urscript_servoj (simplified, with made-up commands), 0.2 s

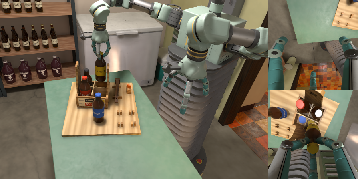R joints 110 54 -106 98 -113 108 -36, 500 -332 286, 0 0 -100, -73 -69 1, 21, tips 0 -19 145, 16 9 146, -16 9 146. L joints 121 35 -106 79 -107 120 -86, 545 244 411, -1 0 -100, 7 -100 0, 142, tips 0 82 147, 71 -41 147, -71 -41 147. Torso joints 486. Base. Camera 1088 536 860, -57 -56 -61, -75 66 8
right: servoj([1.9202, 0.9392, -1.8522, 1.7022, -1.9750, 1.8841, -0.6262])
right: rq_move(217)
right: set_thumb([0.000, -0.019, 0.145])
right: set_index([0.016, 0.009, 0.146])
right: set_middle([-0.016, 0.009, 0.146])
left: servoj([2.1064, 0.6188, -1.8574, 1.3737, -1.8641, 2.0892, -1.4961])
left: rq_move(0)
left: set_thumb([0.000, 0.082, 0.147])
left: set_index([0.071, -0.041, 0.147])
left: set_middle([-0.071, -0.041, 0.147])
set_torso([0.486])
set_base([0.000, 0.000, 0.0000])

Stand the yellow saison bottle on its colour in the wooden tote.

right: servoj([1.9187, 0.9114, -1.8616, 1.6895, -1.9551, 1.8601, -0.7066])
right: rq_move(244)
right: set_thumb([0.000, 0.007, 0.130])
right: set_index([-0.016, -0.010, 0.120])
right: set_middle([0.018, -0.010, 0.119])
left: servoj([2.1094, 0.6205, -1.8569, 1.3768, -1.8637, 2.0910, -1.4951])
set_base([0.000, 0.000, 0.0001])
